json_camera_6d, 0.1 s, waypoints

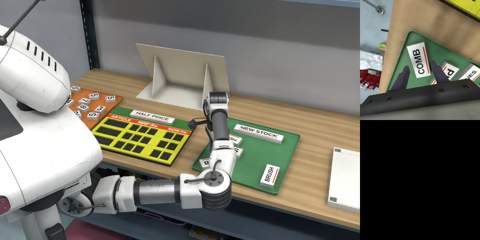R 128 125 1395, 1 83 55, -22 -53 82, 54. Base. Camera 1801, -1 -84 -55
{"arm": {"position": [0.128, 0.125, 1.395], "rotation": [-0.975, 0.133, -0.176, -0.220, -0.535, 0.816], "gripper": 0.054}, "base": [0.000, 0.000, 0.000]}

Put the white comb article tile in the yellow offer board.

{"arm": {"position": [0.127, 0.144, 1.406], "rotation": [-0.976, 0.132, -0.173, -0.217, -0.534, 0.817], "gripper": 0.054}, "base": [0.000, -0.001, 0.000]}
